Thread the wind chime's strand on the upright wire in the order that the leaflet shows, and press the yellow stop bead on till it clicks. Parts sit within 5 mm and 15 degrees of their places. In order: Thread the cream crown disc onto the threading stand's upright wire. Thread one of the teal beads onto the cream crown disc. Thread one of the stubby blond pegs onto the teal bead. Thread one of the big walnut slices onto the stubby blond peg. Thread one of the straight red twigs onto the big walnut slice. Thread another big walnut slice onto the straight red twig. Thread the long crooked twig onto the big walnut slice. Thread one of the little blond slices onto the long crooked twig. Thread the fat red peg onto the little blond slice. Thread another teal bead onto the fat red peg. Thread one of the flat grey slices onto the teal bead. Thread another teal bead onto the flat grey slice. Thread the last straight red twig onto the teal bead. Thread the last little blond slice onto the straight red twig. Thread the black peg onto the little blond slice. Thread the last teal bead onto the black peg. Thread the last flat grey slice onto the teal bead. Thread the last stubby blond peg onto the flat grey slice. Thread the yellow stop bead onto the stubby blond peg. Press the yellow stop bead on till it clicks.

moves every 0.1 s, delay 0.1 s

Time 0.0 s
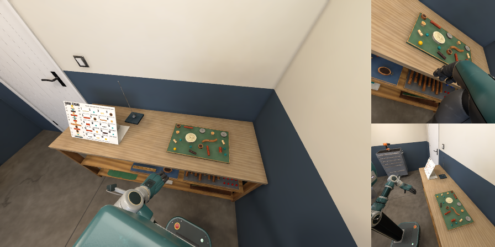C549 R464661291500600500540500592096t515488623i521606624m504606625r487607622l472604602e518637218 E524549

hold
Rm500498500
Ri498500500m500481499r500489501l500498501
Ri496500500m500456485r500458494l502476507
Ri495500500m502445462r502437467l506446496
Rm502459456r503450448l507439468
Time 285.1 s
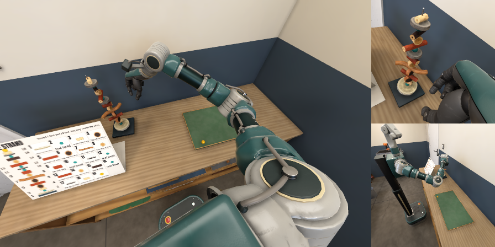C555 R445596356475594477421494561013t515527624i515566625m507543574r490540566l478539559e546585330 E472555

R546529487499491500500t500502500i500498500m500500499r500500499l500500499
R546530487499491499500t500498501i500502501m500500502r500500501l500500501
R546530487499491499500r500500501
R546530488498491499500
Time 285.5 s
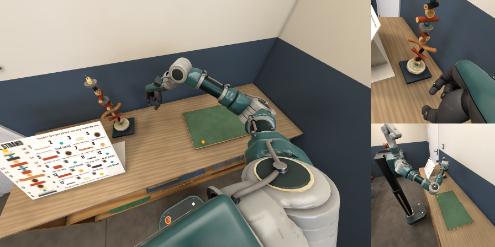C555 R464608351479594474414495550012t515528624i515566625m507543574r490540565l479539559e565590323 E472555

R546529488498491499500
R546529488499490499500
R546530487499490499500
R546529487499491499500
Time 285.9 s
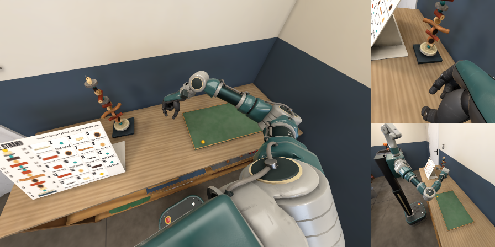C555 R483620346484594470408496538013t515527624i515566626m507543574r490540566l479539559e582589313 E472555

R546529488499491499500
R546529488499491499500
R546530487499491500500
R546530487499491500500
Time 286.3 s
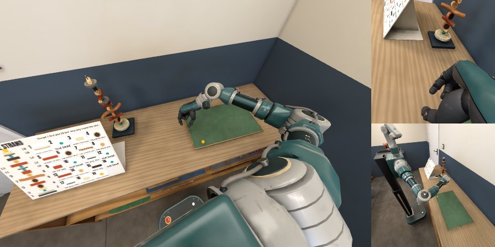C555 R502632342488594467404497526013t515527624i515566626m507543574r490540566l479539559e594584305 E472555

R546530487499491499500
R544530488499491499500
R537535490499492499500
R529539492499494499500
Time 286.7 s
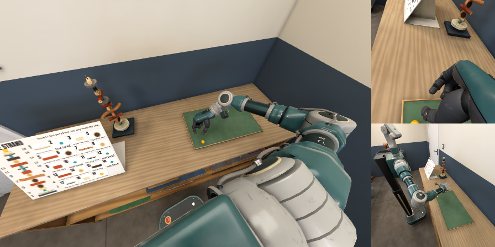C555 R521645337493593465401498514013t515527624i515566626m507543574r490540566l479539559e602578298 E472555

R515537495
R506529497
R499516498501499500500
hold
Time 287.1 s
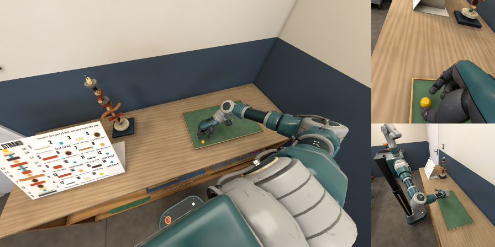C555 R526659336495593463401499511013t515527624i515566626m507543574r490540566l479539559e601583296 E472555

R499500499
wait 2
R500499499
hold
R500499500
R500499500
hold
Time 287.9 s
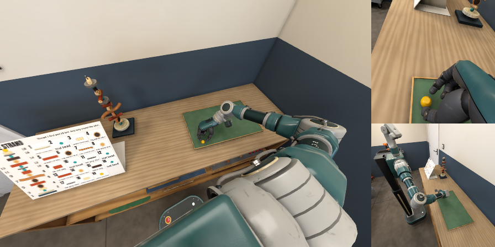C555 R526659336495593464401498510013t515527624i515566626m507543574r490540566l479539559e601585296 E472555

hold
R499500498
R499503498
R498505497
R498505497
R498505497
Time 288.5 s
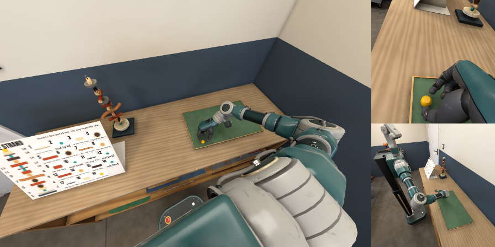C555 R526661336495593464401498510013t515527624i515566626m507543574r490540566l479539559e600585296 E472555

R498505497
R498506497
R499505498
R500505499
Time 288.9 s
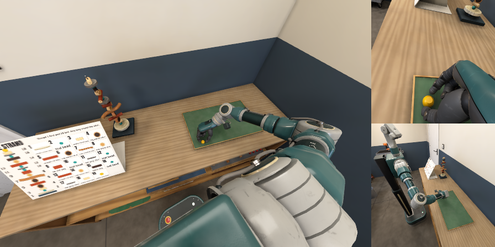C555 R525663336495593464401499510013t515527624i515566626m507543574r490540566l479539559e600587296 E472555

R500505499
R500506499e498502501
R499504499e498500502
R499499498t499500500e500501499
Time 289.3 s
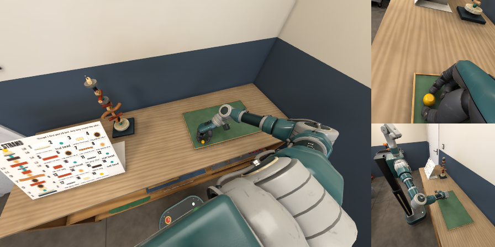C555 R526665336495593464401498510013t516526624i515566626m507543574r490540566l479539559e599588296 E472555

hold
hold
hold
hold
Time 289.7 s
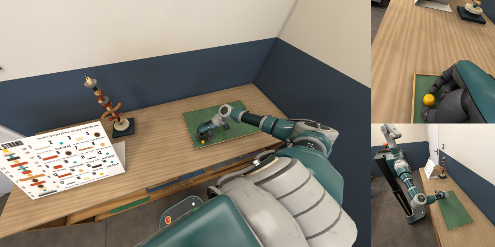C555 R525665336495593464401499510014t515526624i515566626m507543575r490540566l479539559e599588296 E472555

hold
Rt500505500i500495500
Rt500506500i500494500
Ri500494500
Ri501495500
R500500499t500504499i501495499m500500499r500500499l500500499
